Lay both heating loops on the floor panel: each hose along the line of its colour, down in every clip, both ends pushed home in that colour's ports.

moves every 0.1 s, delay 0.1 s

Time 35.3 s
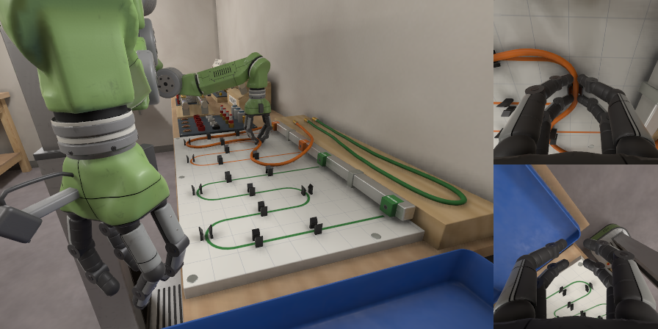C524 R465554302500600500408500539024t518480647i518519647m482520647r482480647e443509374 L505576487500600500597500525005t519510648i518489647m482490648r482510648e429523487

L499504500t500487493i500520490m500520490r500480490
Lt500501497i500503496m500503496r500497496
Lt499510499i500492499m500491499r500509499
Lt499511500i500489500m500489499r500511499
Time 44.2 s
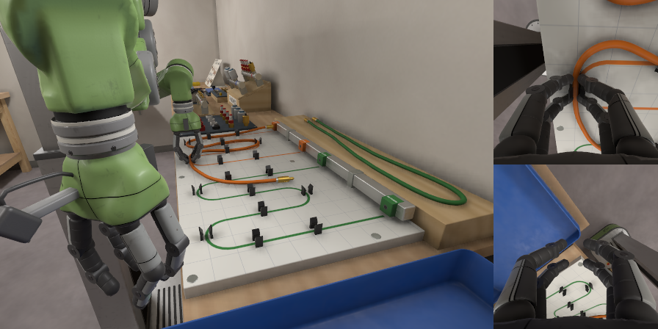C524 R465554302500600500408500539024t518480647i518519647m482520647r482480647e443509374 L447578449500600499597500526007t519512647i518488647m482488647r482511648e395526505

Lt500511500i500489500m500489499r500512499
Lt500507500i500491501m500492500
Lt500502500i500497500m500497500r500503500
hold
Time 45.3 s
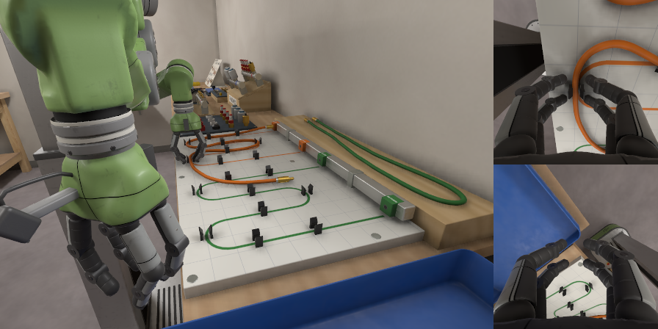C524 R465554302500600500408500539024t518480647i518519647m482520647r482480647e443509374 L448578449500600499597500526027t519522646i518479646m482479646r482521646e395526504

L503487499500498500500
L508482496500495500500t500498500i500502500m500502500r500498500
L520482488500488500500t500496499i500505499m500505499r500494498
L532485481500480501500t500499500i500501500m500501500r500498500
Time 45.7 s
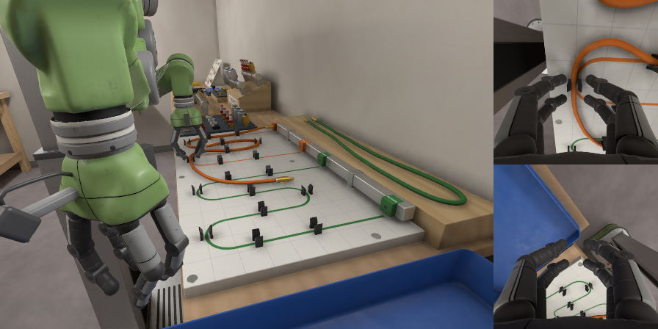C524 R465554302500600500408500539024t518480647i518519647m482520647r482480647e443509374 L450572448500600499595500531026t519521646i518479646m482479646r482521646e399525500

L542491474500473501500t500496499i500505499m500505499r500494499
L549495470500468500500t500490497i500513496m500513496r500487496
L552498468500467500500t500498500i500503500m500503500r500497500
L552499469500467500500t500504502i500495502m500496502r500506502
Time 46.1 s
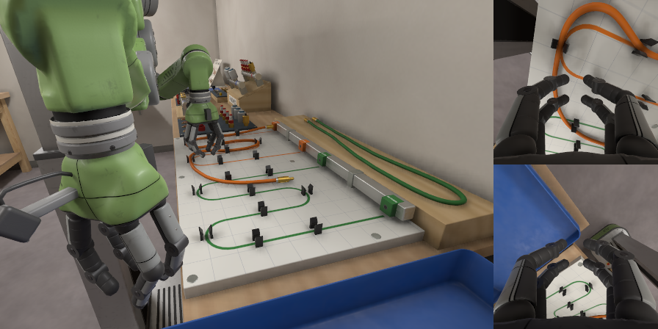C524 R465554302500600500408500539024t518480647i518519647m482520647r482480647e443509374 L468569436499600500575501566010t519514644i518488644m482487644r482512644e416527483

L552499469500467499500
L552499469500466499500
L551499469499466499500t500501500
L551499469499467499500m500499500
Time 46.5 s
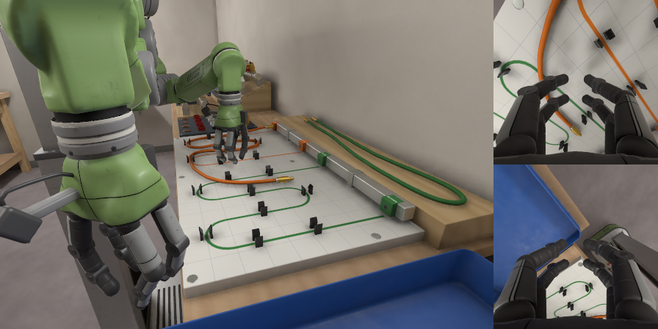C524 R465554302500600500408500539024t518480647i518519647m482520647r482480647e443509374 L490568422499600500536500593023t519520647i518480647m482481647r482520647e435526467

L549499470499469499500
L544499474499471499500
L532500481499478498500
L520500487499486498500
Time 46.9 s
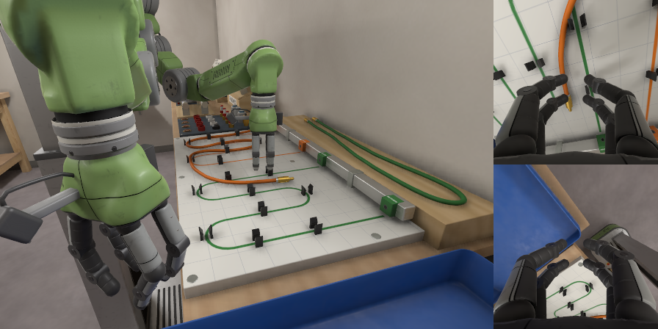C524 R465554302500600500408500539024t518480647i518519647m482520647r482480647e443509374 L507568410498600500498500600024t519520647i518480647m482480647r482520647e449521457

L508500494499493499500
hold
L498500501
hold
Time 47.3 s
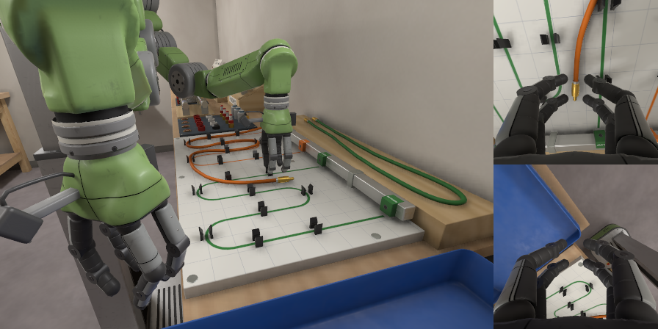C524 R465554302500600500408500539024t518480647i518519647m482520647r482480647e443509374 L513568407499600499484500599024t519520647i518480647m482480647r482520647e453518454

L499501501
L498506501500501499500
L498512501
L497518501500502500500
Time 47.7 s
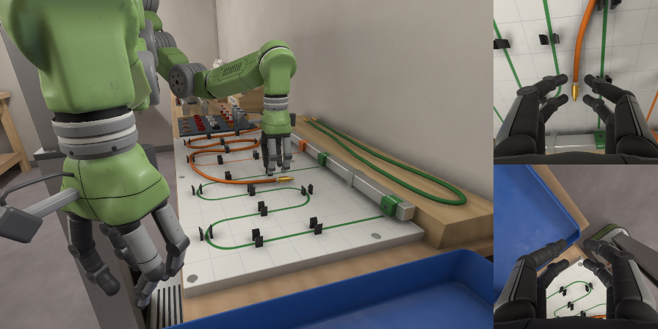C524 R465554302500600500408500539024t518480647i518519647m482520647r482480647e443509374 L513570407500600499485501599024t519520647i518480647m482480647r482520647e453519455

L498520501t500497500i500503500m500503500r500496500
L498517501t500495500i500505500m500505500r500494500
L499511501t500495500i500505500m500505500
Lt500495500i500505500m500505500r500494500
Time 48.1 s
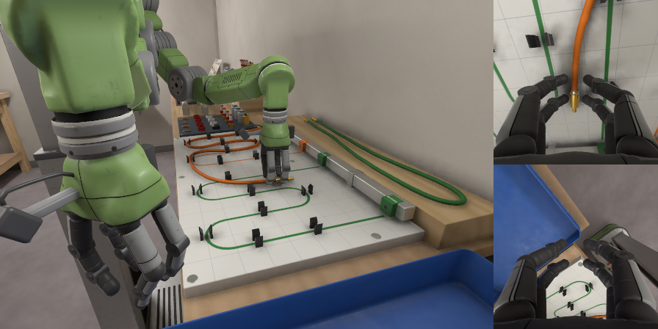C524 R465554302500600500408500539024t518480647i518519647m482520647r482480647e443509374 L512578407500600499486500599017t519516647i518483647m482483647r482516647e452521455

Lt500495500i500505500m500505500r500495500
Lt500495500i500505500m500501500r500494500
Lt500495500i500506500r500499500
Lt500494499i500507499r500500499
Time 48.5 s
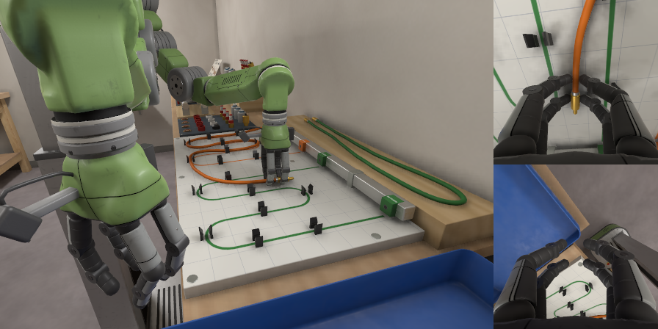C524 R465554302500600500408500539024t518480647i518519647m482520647r482480647e443509374 L513578407500600499486501599009t519512647i518487647m482485647r482514647e452521455

Lt500493499
Lt500493497i500508496m500508497r500491497
Lt500487494i500518492m500518493r500481493
Lt500481490i500527486m500526488r500473488
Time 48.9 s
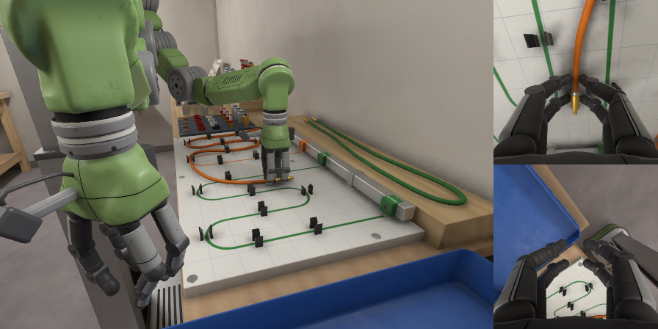C524 R465554302500600500408500539024t518480647i518519647m482520647r482480647e443509374 L513578407500600499486501599008t519511648i518487648m482486647r482513647e452521455

Lt500481490i500528485m500527487r500474487
L498502501m500526487r500474487
L498500501i500528486
L499490502
L500477504
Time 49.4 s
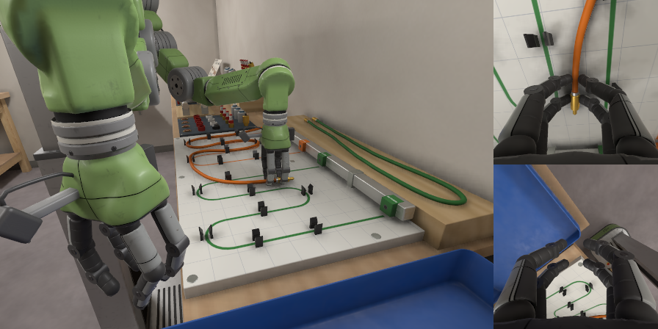C524 R465554302500600500408500539024t518480647i518519647m482520647r482480647e443509374 L512578407500600499486501599007t519510647i518488647m482486647r482512646e452521455

L500464505
L499458507500499499500
L497458510
L494461514501498500500
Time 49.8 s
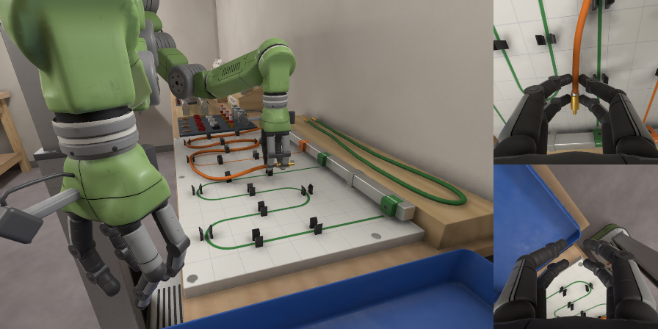C524 R465554302500600500408500539024t518480647i518519647m482520647r482480647e443509374 L513565408500600499486501599007t519510647i518488647m482486647r482512646e453518455

L487464526501497499500
L480467538501496498500
L477477549501495498500
L480487556501494498500
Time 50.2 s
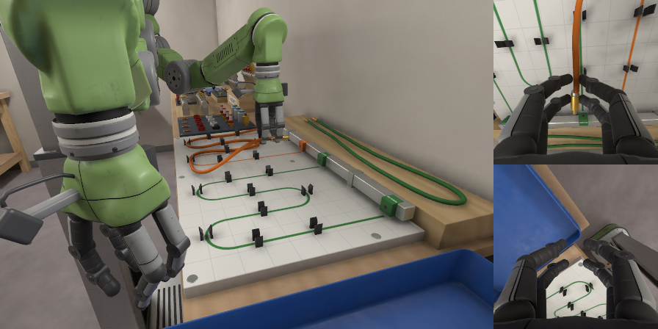C524 R465554302500600500408500539024t518480647i518519647m482520647r482480647e443509374 L509551418503600499482501598007t519510647i518488647m482486647r482512646e448516461

L492500567502493499500
L505510574502493499500
L516519575502493498500
L522523568502494498500
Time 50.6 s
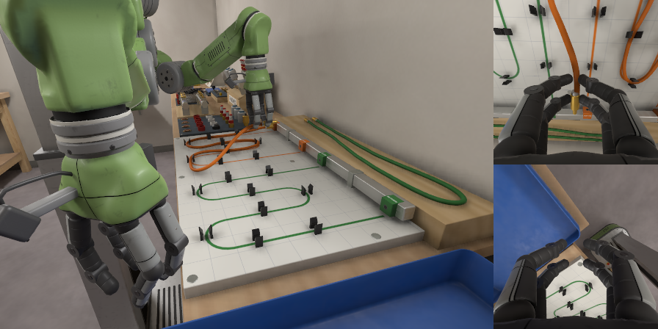C524 R465554302500600500408500539024t518480647i518519647m482520647r482480647e443509374 L507550448506600500472501596007t519510647i518488647m482486647r482512646e438520477

L524525547502495496500
L523526525503495493500
L521527504505495489500
L520528492506496487500
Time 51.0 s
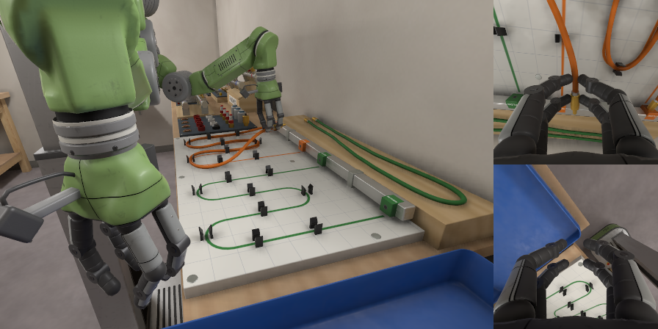C524 R465554302500600500408500539024t518480647i518519647m482520647r482480647e443509374 L518561465513599504465501594007t519510647i518488647m482486647r482512646e440528480

L515526486505498489500
L510521487
L506517491498504504500
L504513494494509514500
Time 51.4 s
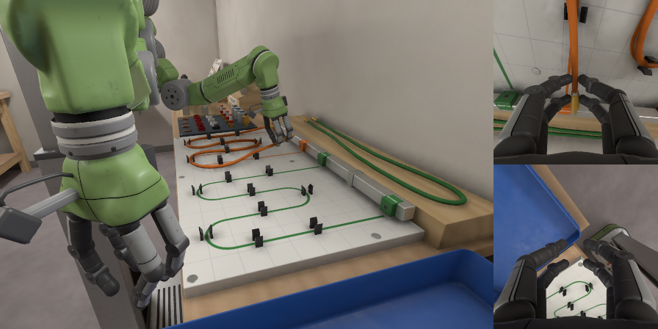C524 R465554302500600500408500539024t518480647i518519647m482520647r482480647e443509374 L524571459523597509463500593007t519510647i518488647m482486647r482512646e440531478

L503509497493510518500
L503505498494509516500
L501502499496505509500
L499500500498502503500
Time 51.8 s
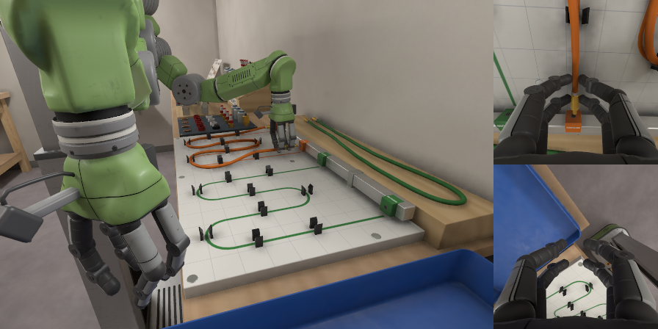C524 R465554302500600500408500539024t518480647i518519647m482520647r482480647e443509374 L525575458501600500475500597007t519510647i518488647m482486647r482512646e451526477

hold
hold
hold
hold
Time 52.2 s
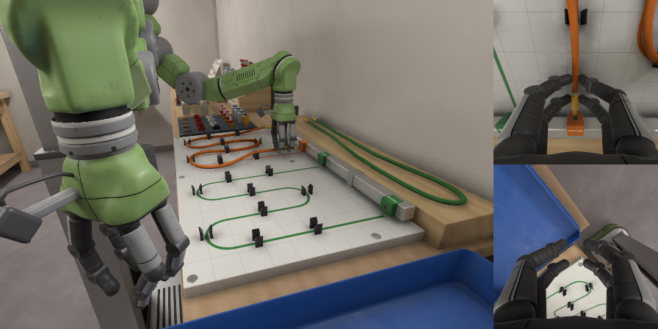C524 R465554302500600500408500539024t518480647i518519647m482520647r482480647e443509374 L525575457500600499476501597007t519510647i518488647m482486647r482512646e451526477

hold
L501499501t500470482i500542472m500540474r500460474
L502499502500499500500t500459467i500555449m500553452r500447451
L504499503t500456462i500557441m500556444r500445444
